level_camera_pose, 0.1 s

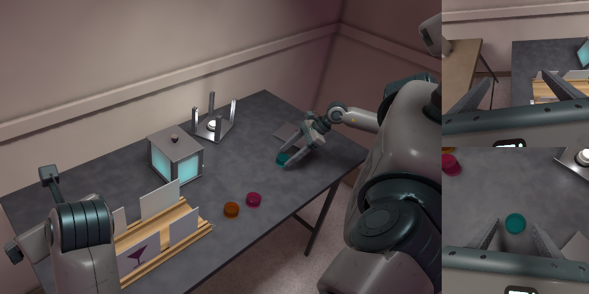R 328 872 1034, -56 83 -4, -7 0 100, 80. L -289 563 417, -51 69 52, 68 -4 73, 128. Camera 908, 5 63 77, 100 -8 0
R582718509444583496493500600080 L428641354449569552568496573128

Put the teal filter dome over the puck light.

R580721508
